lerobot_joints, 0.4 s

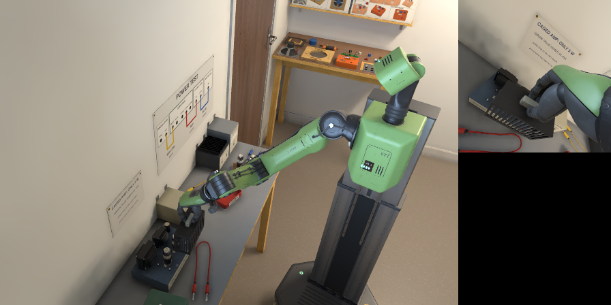R joints 26 39 98 -110 62, 505 -479 251, -1 -4 -100, 26 -97 3, 9, tips 15 34 124, 24 58 125, 6 58 126, -10 43 55. Torso joints 773. Base. Camera 1237 103 1300, -67 -40 -63, -54 84 4
{"j1.pos": 25.8, "j2.pos": 38.6, "j3.pos": 98.4, "j4.pos": -110.2, "j5.pos": 61.9, "grip.pos": 9, "thumb_x.pos": 14.9, "thumb_y.pos": 34.2, "thumb_z.pos": 124.2, "index_x.pos": 24.0, "index_y.pos": 58.4, "index_z.pos": 125.1, "middle_x.pos": 6.4, "middle_y.pos": 58.3, "middle_z.pos": 125.5, "ring_x.pos": -10.1, "ring_y.pos": 43.2, "ring_z.pos": 55.2, "t1.pos": 773.3, "forward.pos": 0.0, "left.pos": 0.0, "turn_left.pos": 0.0}

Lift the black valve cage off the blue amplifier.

{"j1.pos": 9.2, "j2.pos": 37.8, "j3.pos": 120.6, "j4.pos": -112.5, "j5.pos": 64.3, "grip.pos": 0, "thumb_x.pos": 14.9, "thumb_y.pos": 46.8, "thumb_z.pos": 120.2, "index_x.pos": 23.2, "index_y.pos": 53.2, "index_z.pos": 123.2, "middle_x.pos": 5.6, "middle_y.pos": 51.4, "middle_z.pos": 122.5, "ring_x.pos": -10.1, "ring_y.pos": 42.7, "ring_z.pos": 55.6, "t1.pos": 773.3, "forward.pos": 0.0, "left.pos": 0.0, "turn_left.pos": 0.0}
